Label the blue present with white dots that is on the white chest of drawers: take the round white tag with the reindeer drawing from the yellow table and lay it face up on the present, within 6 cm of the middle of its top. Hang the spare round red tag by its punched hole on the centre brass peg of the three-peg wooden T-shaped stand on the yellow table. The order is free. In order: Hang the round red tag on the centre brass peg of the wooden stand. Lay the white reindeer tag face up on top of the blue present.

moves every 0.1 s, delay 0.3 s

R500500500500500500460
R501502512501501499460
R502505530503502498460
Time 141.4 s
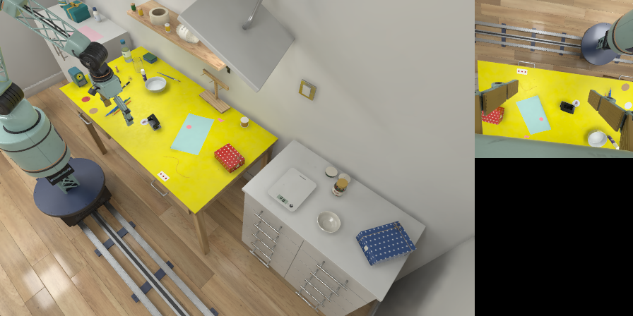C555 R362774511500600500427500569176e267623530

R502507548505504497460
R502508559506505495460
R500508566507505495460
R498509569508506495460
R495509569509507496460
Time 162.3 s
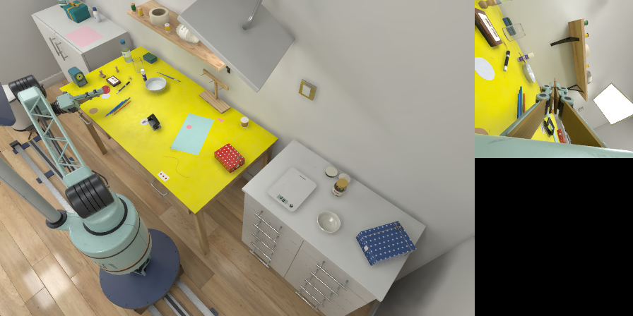C555 R300829615593487535508415447000e266746528

R571488499516514506500
R571488499516514506500
R571489498516514506500
R570488498516513506500
R570488499516513506500
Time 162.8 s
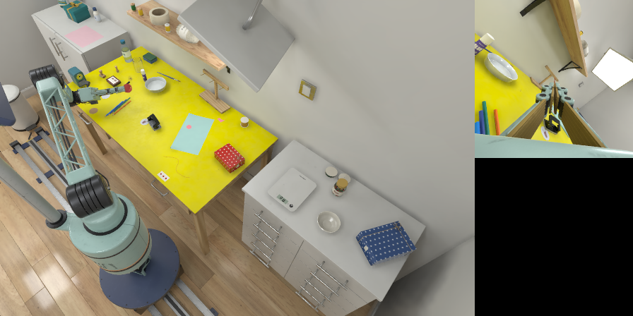C555 R336823614599491508501435424000e289739540

R569489499517513506500
R569489499516513507500
R569488498516512506500
R569488499516512506500
R569488499516512506500
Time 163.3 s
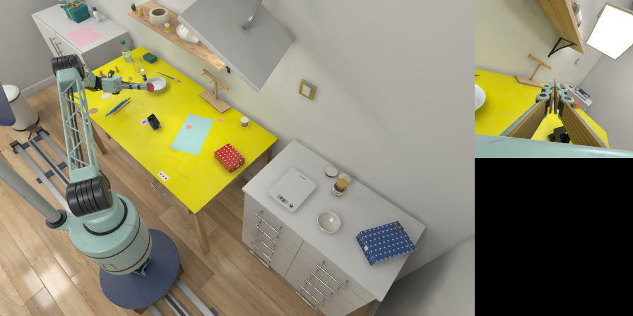C555 R372817613599503483486459410000e316730548

R569489499516512507500
R568489499516511506500
R566490500516511506500
R564490502514510505500
R556493506511507504500
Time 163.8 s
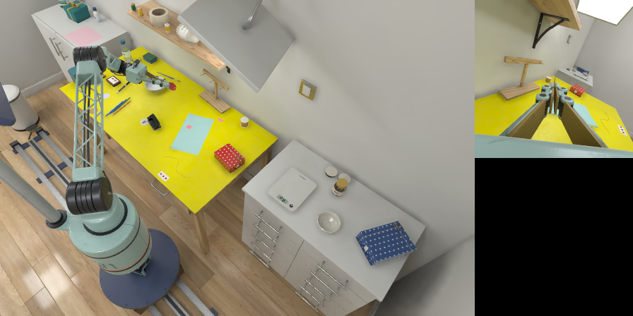C555 R408811612591521464467483407000e344720550

R547497511508504502500
R533500513505502500500
R521502512
R510502509500498499500
R504501505
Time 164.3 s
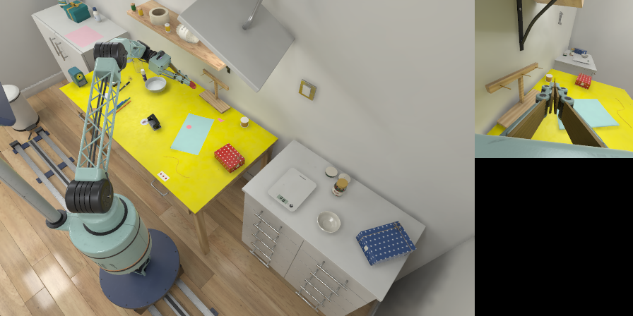C555 R437808615582536455452499412000e365720550

R500501502
hold
hold
hold
hold
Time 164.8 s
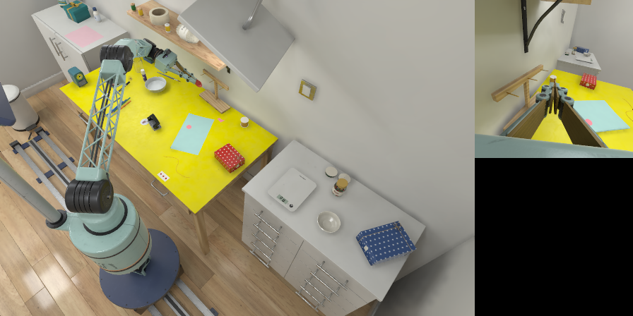C555 R442808618583536456453500412000e366722551

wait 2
R509502506501499500500
R518504512
R524506515500498500500
R524506516500497499500
R518504513
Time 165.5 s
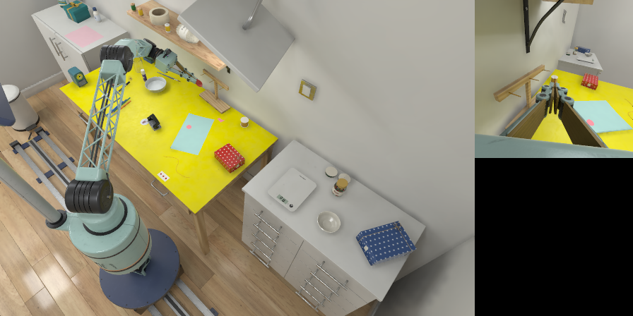C555 R445809620583537457454500411000e368724552

R512503509
R506500506
R503500505
R503501503
R503501503
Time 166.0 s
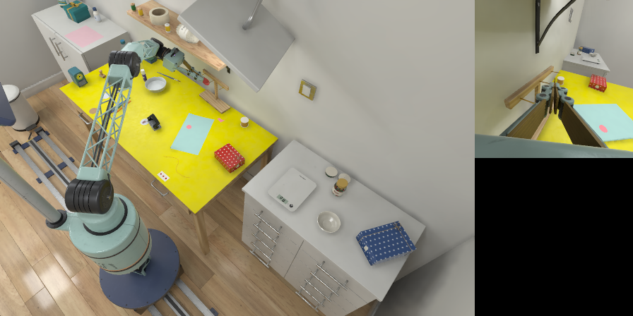C555 R453811626584536459455501410000e373732554

R504501503
R503500504
R504501503500499499500
R504501503
R503500503
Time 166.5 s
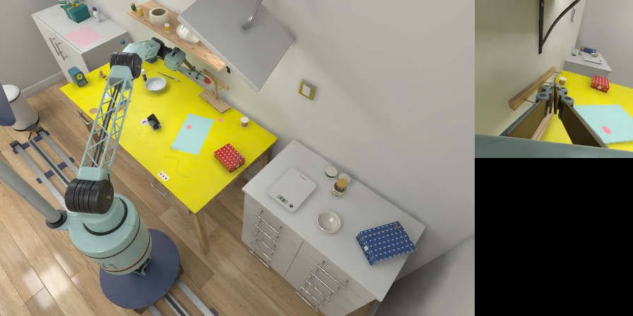C555 R455811628584536459456501410000e374734554

R502500503
hold
hold
hold
R500500500
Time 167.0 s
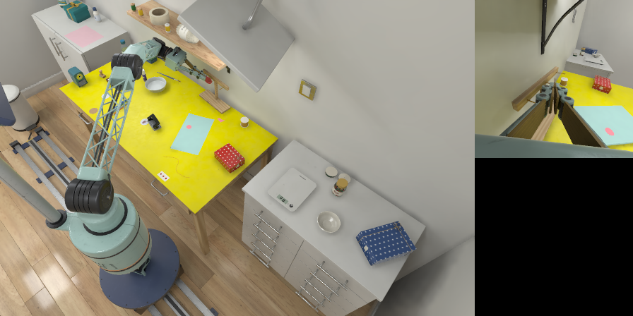C555 R456811629584536459456501410000e374736555

R500500500500501500540
R500500500500501500540
R501500500500500500540
R501500500500500500540
R500500500500500500531
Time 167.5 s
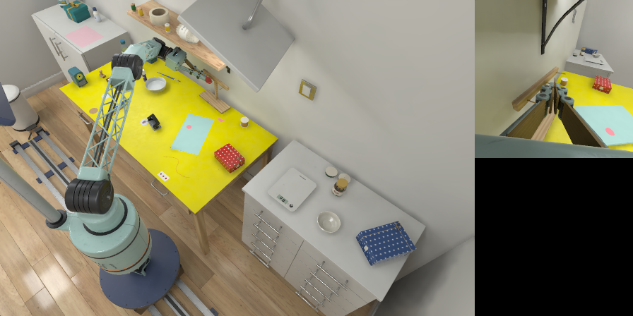C555 R456811629584535459456501410004e374737555

hold
hold
hold
R499500500
R492497504
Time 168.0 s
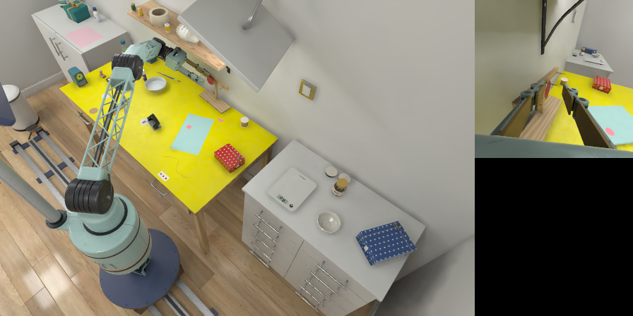C555 R456811629584535459456501410050e374737555

R484493507
R481493505
R482494499500500500480
R479495489
R473493480
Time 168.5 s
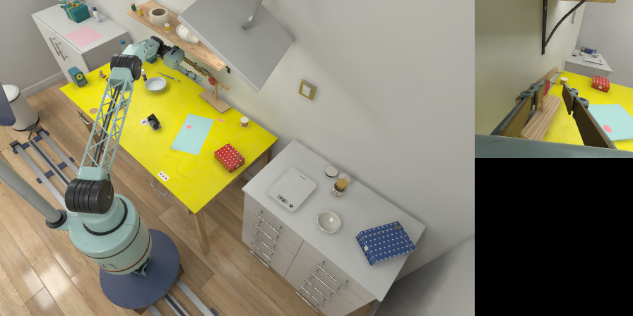C555 R451809631584536459456501410050e371737555

R467488472
R467487471
R478490480
hold
hold
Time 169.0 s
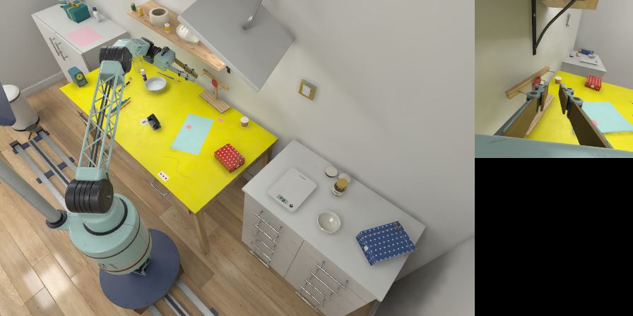C555 R437805620585534461458502409030e362719550

hold
hold
R500500500
hold
hold
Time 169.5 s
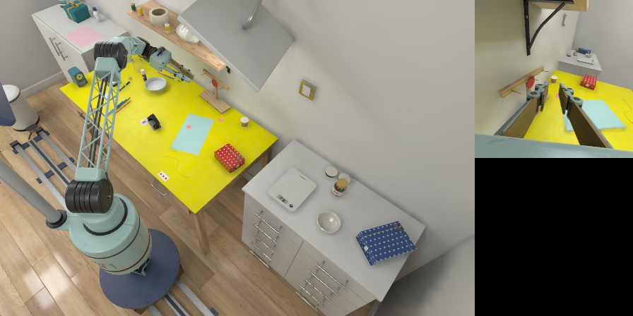C555 R435804619584536459456501410030e362717550

hold
hold
hold
hold
hold
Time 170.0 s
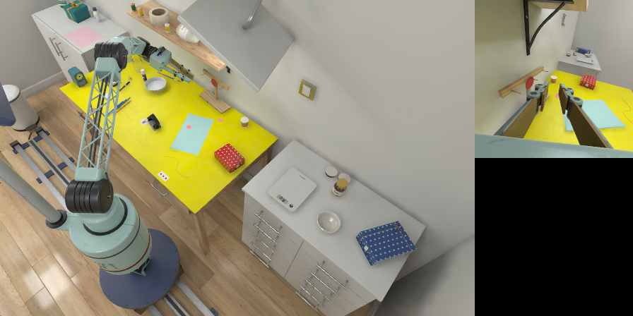C555 R435804619584536459456501410030e362717550

R486496488496495500500
R472492476492490501500
R461489468488486501500
R462494470486484502500
R465502474485484502500
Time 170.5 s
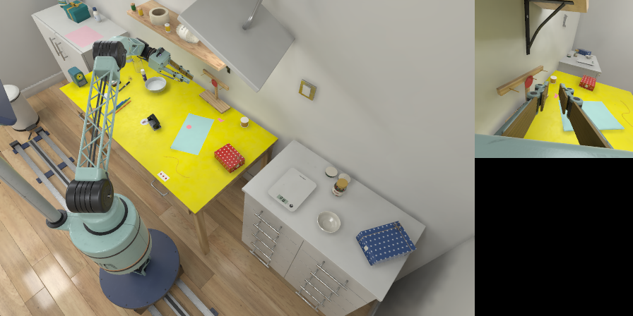C555 R430803614587533463462496408030e357710547

R468506480485484502500
R470511484484484502500
R471511484484484502500
R471511485484484502500
R472511486484484502500
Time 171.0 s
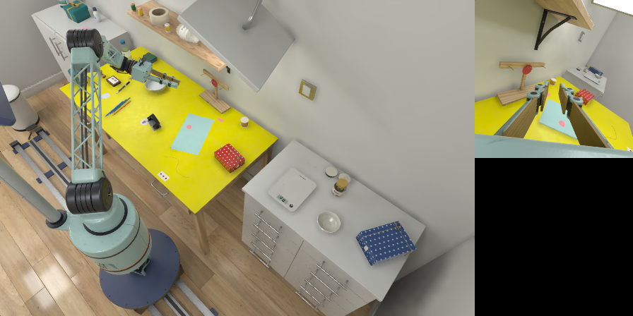C555 R413804602595527485493471405030e342693537

R471511485484484502500
R472511485484484502500
R472511485484483502500
R473512486484483502500
R472512486484484502500
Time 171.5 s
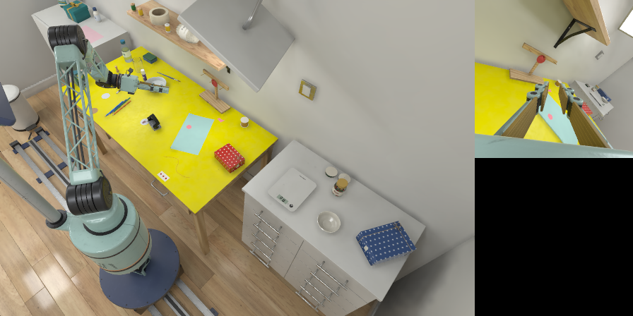C555 R398810594596527508522446419030e329685530

R472512486484484502500
R472512485484484502500
R473511485484483503500
R472511485484483503500
R472512485484483502500
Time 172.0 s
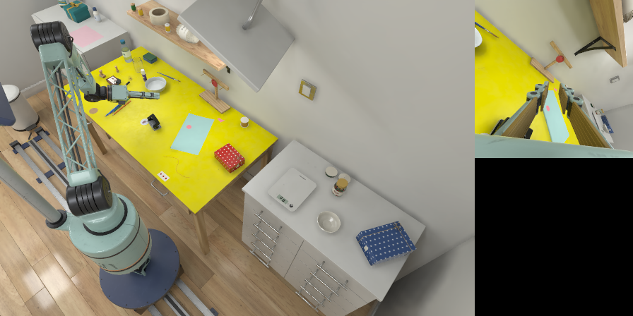C555 R383816587590533529544427448030e320678522

R472512486484483502500
R473512486484483502500
R473511485484483502500
R472512485484483502500
R472512485484483502500
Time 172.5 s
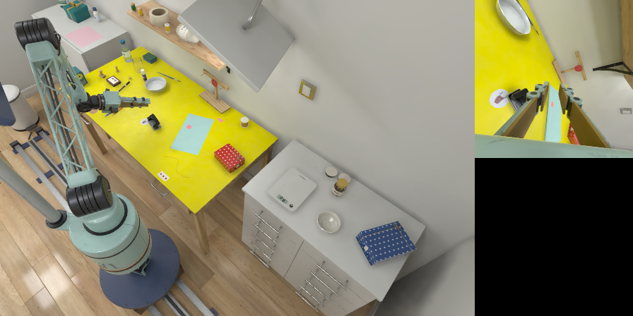C555 R369822579577545546556418486030e314670514

R472513486484483503500
R476516487484484503500
R480522490485485502500
R487531494487487502500
R493539497489489502500
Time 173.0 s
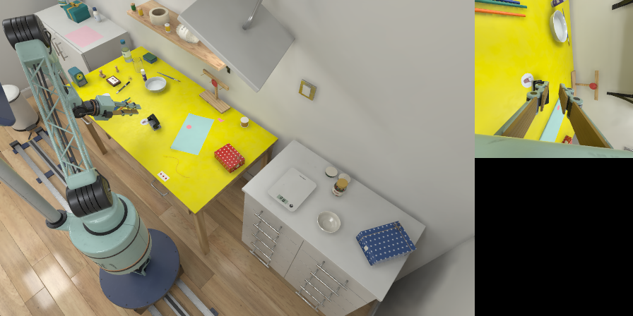C555 R354829572561560553555421526030e312663506

R498539500492491502500
R499533500494493502500
R500521500496496502500
R500511500
R500503500499499501500
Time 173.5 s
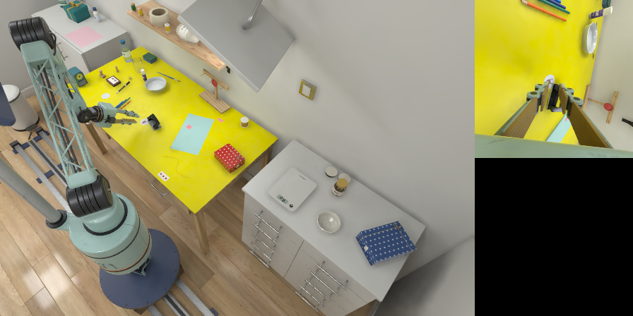C555 R350846570550569552548427549030e312671514

hold
hold
hold
hold
hold
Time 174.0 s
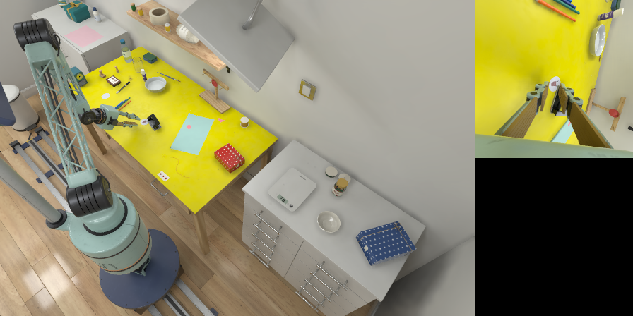C555 R350849570549570552548429551030e313672516

hold
R508499513
R516498525
R522499533
R520500532
R515507524
R508513512
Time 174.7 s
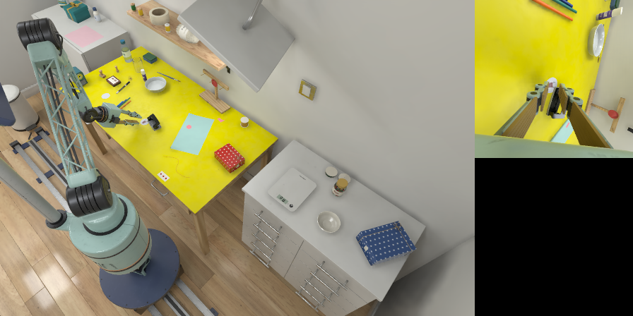C555 R355849576549571551548429551030e320672518

R501514502
R498511498
R496508496
R495507495
R492505493
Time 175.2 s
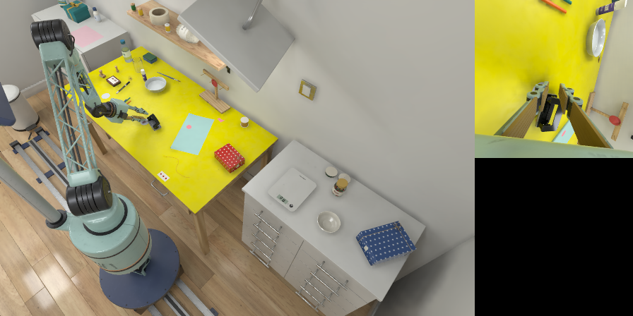C555 R360854584549571551549429551030e323678523

R488502490
R481500485
R476500480
R471500473
R469500467
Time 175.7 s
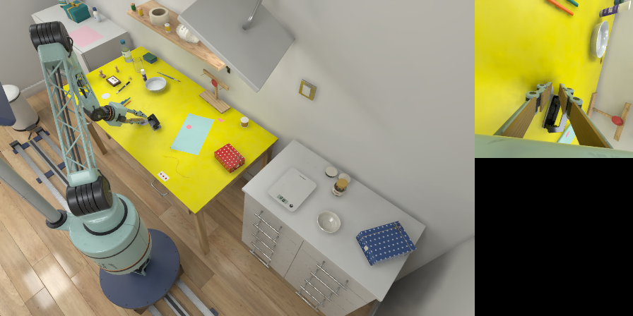C555 R356856581549570552548429551028e318679523

R468501463
R468501462
R468501462
R468501463
R470501466
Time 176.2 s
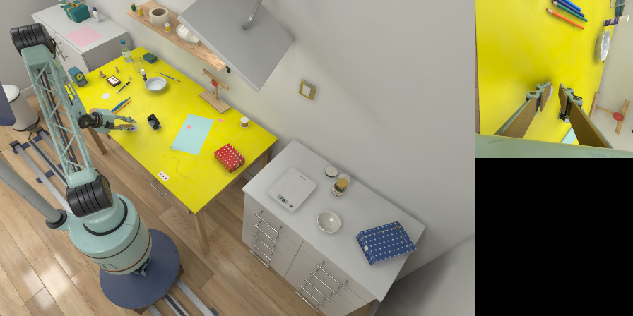C555 R340855565549570552548429551029e300678515

R474502469
R480501476
R486501484
R492501491
hold
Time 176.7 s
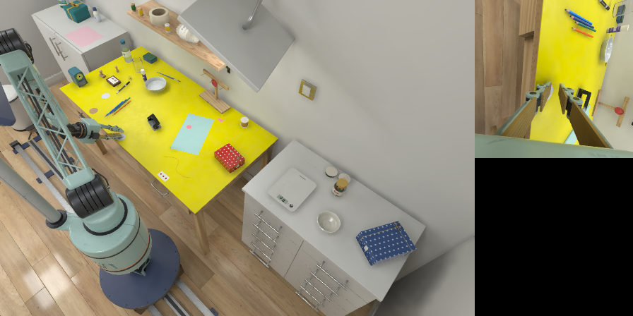C555 R325855548549570553548428551029e282679504

R501498500
R503495503
R504491504
R503489502
R496491491501500499500
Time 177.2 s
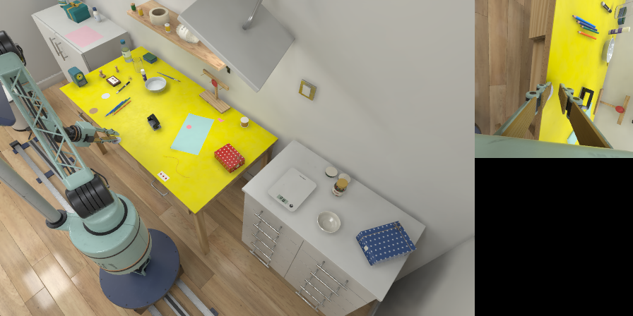C555 R322855544549570552548429551029e280677502

R489496479
R484500471503500498500
R485500471503500497500
R488500479
R494500489
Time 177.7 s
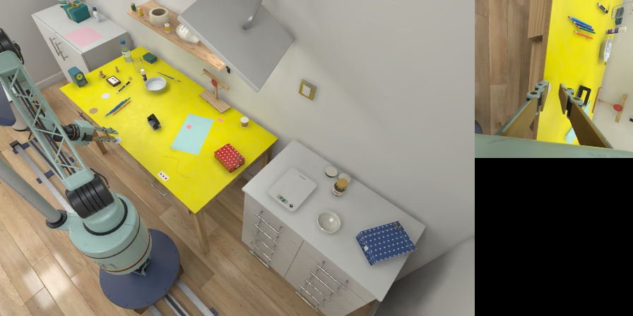C555 R320851540549570553548428551030e276675496

hold
R499500499
R500500500
hold
hold
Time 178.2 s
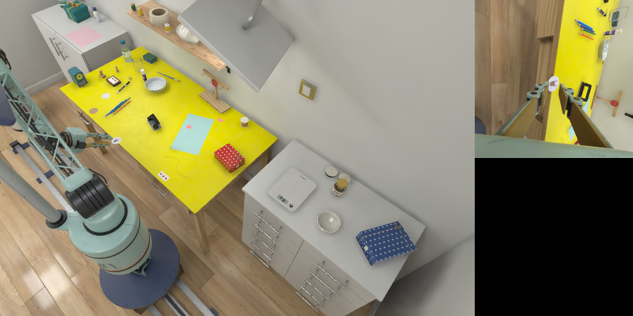C555 R316851532551567554546426549030e269677492

hold
hold
R498501498504500496500
R496503496508500493500
R494507495512500489500
R496509496514500487500
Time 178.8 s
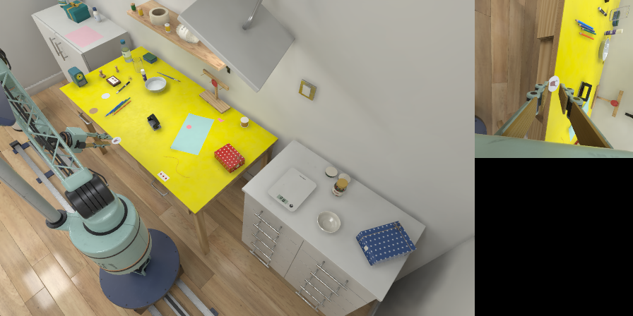C555 R316851532551567554546426549030e267678491

R497512497515500485500
R499512499515500485500
R501512501515500486500
R503512503515500486500
R507513507515499486500
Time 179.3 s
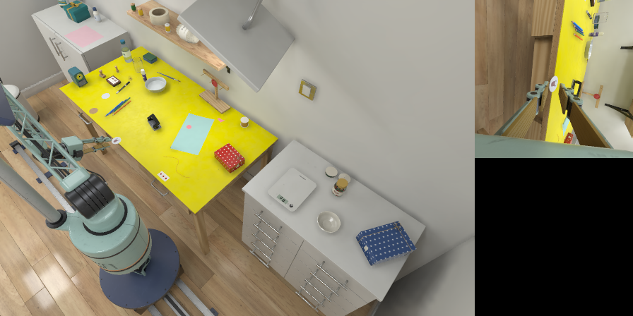C555 R314855531562543566529410531030e242707489

R510512511515499486492
R511509511513499489500
R508506508509499491487
R505503504506499495500
R502501502503499497500
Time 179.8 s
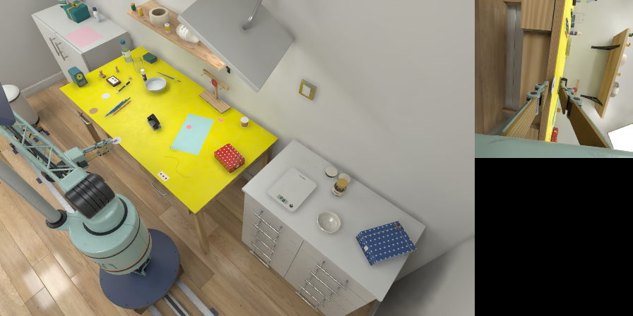C555 R317861534569510572507401507025e232742495

hold
hold
hold
R500501500500500500484
hold
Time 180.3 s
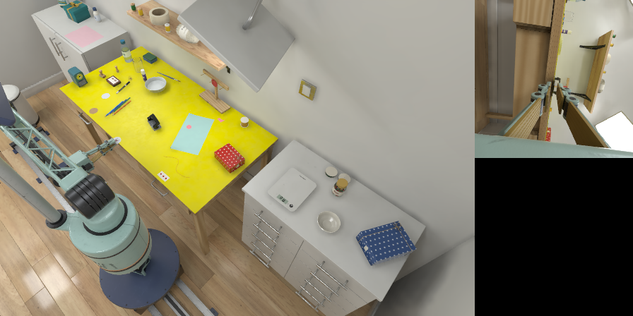C555 R319862536569500573500400500016e232750497

hold
hold
hold
hold
hold
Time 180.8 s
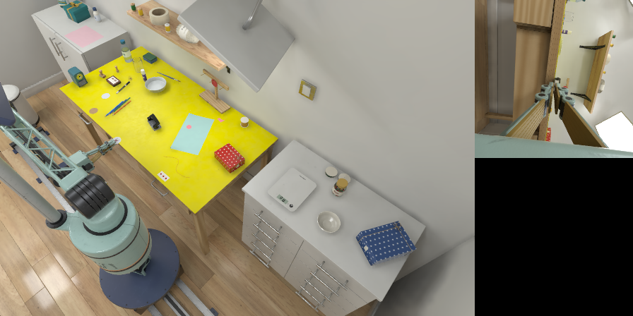C555 R319862536569500573500400500000e232751497

hold
R500496501
R501490501
R502480502
R505471504500500501500
R514465512498499502500
R524462520497499502500
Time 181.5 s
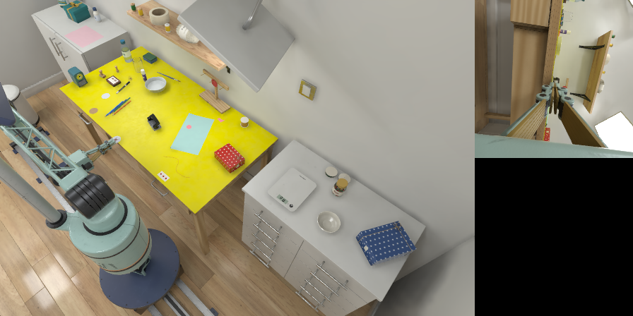C555 R319858536568500573500400500000e233746497

R533463528495498503500
R538464533495498504500
R543465536494497505500
R543465536494496505500
R542465535494496505500
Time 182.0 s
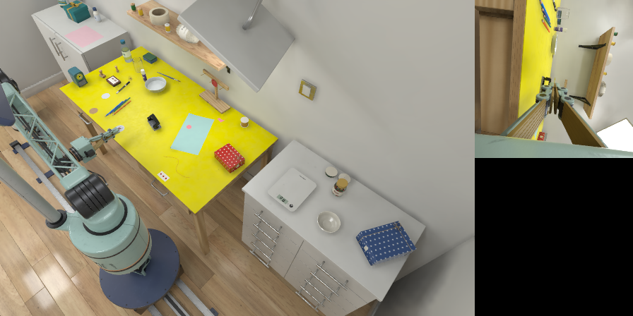C555 R332840547567510574506400508000e254718508

R541466535494496505500
R540467534494496505500
R539467533494496505500
R539467533494496506500
R540467534494496506500
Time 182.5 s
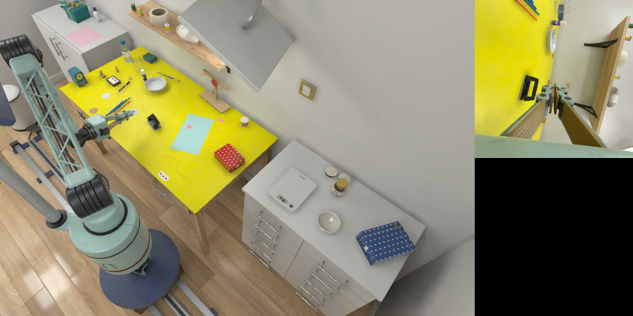C555 R354822565561525575514403520000e294684517

R541466535493496506500
R541465536493496506500
R541464536493496507500
R541465536493495507500
R535470530494496505500
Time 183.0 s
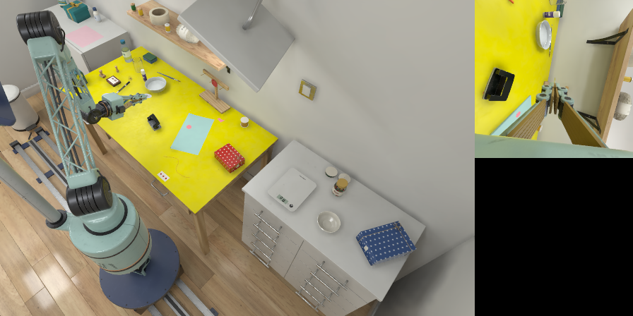C555 R375805583555539574522408532000e332655505

R525477522496497504500
R514486513498498502500
R505495506
hold
hold
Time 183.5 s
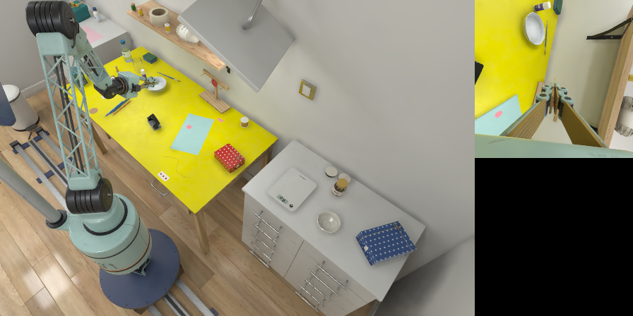C555 R391791596548550572528414542000e353640489

R500500500
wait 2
B498497496
B495492489
B491487480
B487481472
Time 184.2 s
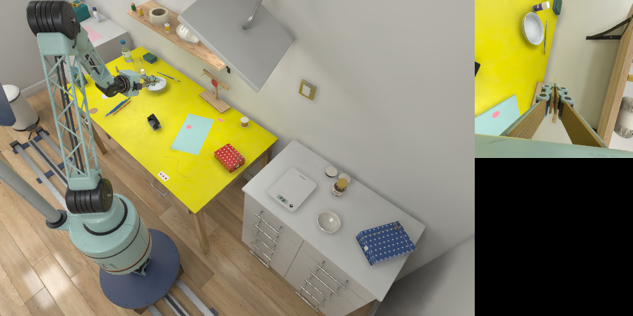C555 R391791596548550572527413542000e354640489

B484475465
B481469458
B478463451
B477458445
B476452439
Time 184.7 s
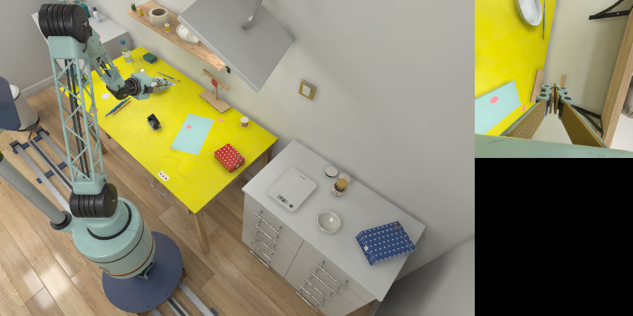C555 R418791585554550568531413539000e373640480

B477446435
B478441432
B478437428
B480434425
B485431424
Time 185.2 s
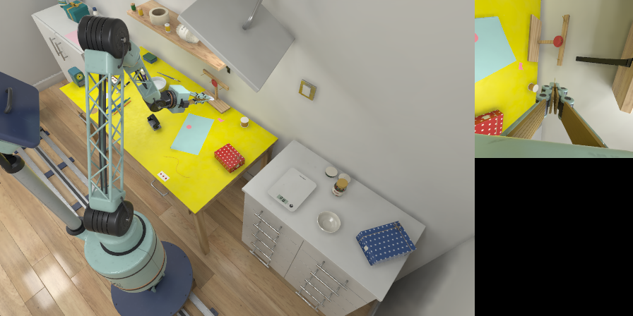C555 R479791551567550555539414532000e416640457

B489429423
B492429424
B496430425
B500432427
B503435429
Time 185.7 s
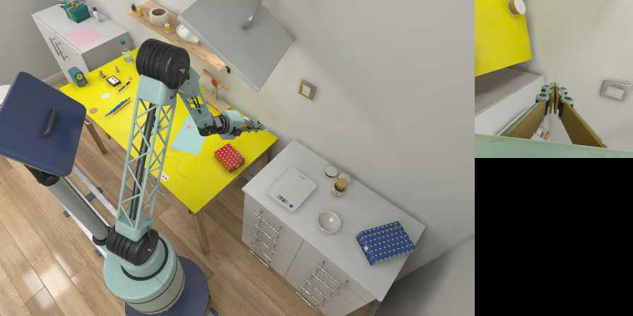C555 R552791494579550535546414521000e467640420

B507439433
B509445438
B510450442
B511456448
B512462454
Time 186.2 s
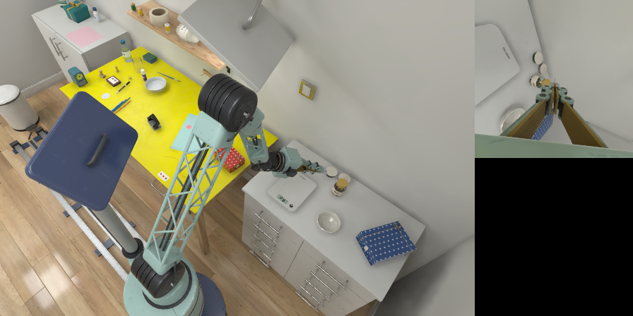C555 R611791430585551515550414508000e510640381

B511469462
B509476468
B507482476
B505488484
B503494492
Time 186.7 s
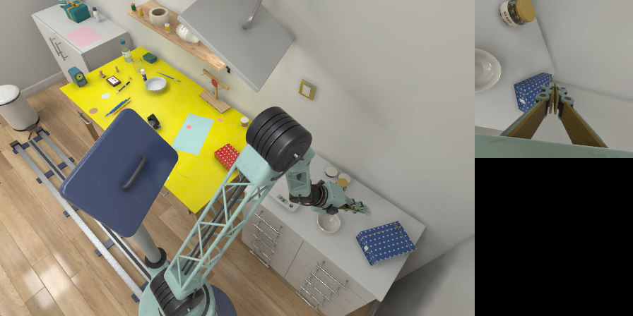C555 R643791384586550500550414500000e534640356

hold
hold
hold
hold
R510513498
